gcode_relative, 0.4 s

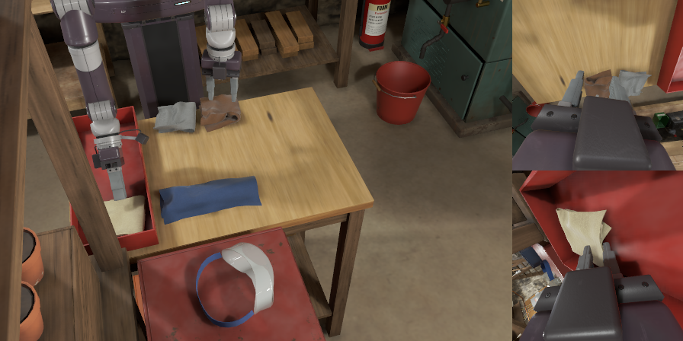R 590 -193 837, 67 0 -74, -74 0 -67, 22. L 440 118 978, 5 -6 -100, -33 -94 4, 50. Base. Camera 1532 -37 1874, -66 14 -74, 24 97 -3

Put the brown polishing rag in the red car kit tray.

T1 G91 G1 X-28.3 Y-0.6 Z8.5 A-0.3 B5.0 C0.0 S26.3
